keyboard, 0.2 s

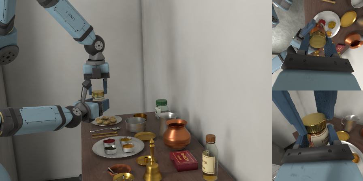R -156 336 1171, 47 0 88, 88 0 -47, 55. L -158 282 1165, 0 100 0, 99 0 15, 46. Camera 507, -1 24 97, 100 4 0

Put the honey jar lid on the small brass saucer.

R> x10 L> d1 q23 x10
